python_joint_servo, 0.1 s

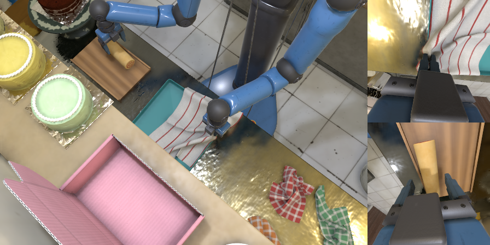R joints 52 4 107 0 -111 -128, 311 -512 928, 0 -1 -100, 97 -25 0, 80. L joints -25 5 103 0 -107 13, 426 54 909, 0 -1 -100, -20 -98 1, 8. Torso joints 766. Base. Camera 769 198 2078, -25 -22 -94, -53 85 -5
right.servo_j([0.909, 0.078, 1.863, 0.000, -1.934, -2.228])
right.gripper.move(0.080)
left.servo_j([-0.435, 0.082, 1.796, 0.006, -1.873, 0.235])
left.gripper.move(0.008)
torso.move(0.766)
base.move(0.000, 0.000, 0.000)

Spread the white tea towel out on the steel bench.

left.servo_j([-0.396, 0.067, 1.813, 0.003, -1.877, 0.196])
left.gripper.move(0.006)
